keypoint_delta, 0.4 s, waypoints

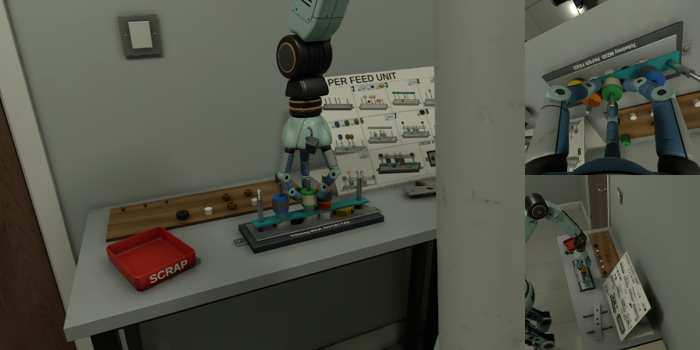R 71 277 670, 0 100 0, -86 0 50, 38, tips 0 -27 147, 23 13 147, -23 14 147. Base. Camera 357, -2 34 94, 100 7 0

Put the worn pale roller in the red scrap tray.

R501500501479500511520500487t500507500i493496500m506496500 B500500500
